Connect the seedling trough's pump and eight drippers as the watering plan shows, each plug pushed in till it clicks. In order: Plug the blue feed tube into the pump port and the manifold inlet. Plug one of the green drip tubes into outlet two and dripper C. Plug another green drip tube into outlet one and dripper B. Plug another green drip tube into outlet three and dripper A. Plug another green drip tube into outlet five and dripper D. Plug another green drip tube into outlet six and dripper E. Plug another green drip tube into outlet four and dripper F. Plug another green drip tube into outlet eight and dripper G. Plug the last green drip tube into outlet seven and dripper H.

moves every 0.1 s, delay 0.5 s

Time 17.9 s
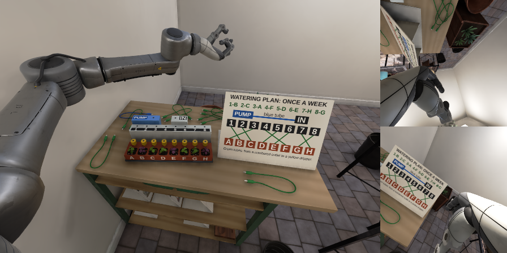C542 R635569313500600500516500599074t509490633i517612634m507547581r489544571e628493202 L534533423570454555442419506012t516469623i518429624m506453580r489456571e415542345 E510542

L471500525486490490500
L470501525486490489500
L470503524486490489500
L469505523486490490500
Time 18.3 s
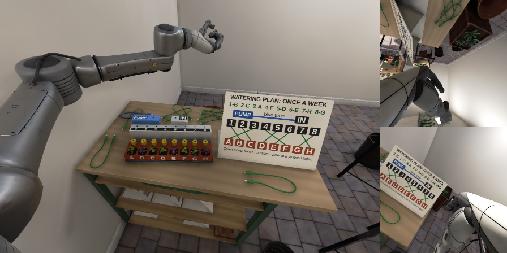C542 R635569313500600500516500599074t509490633i517612634m507547581r489544571e628493202 L523531435555458573430430513012t516469623i518429624m506453580r489456571e413541345 E510542

L469506522486490490500
L469507521486490489500
L469510520486490489500
L468511519486490489500
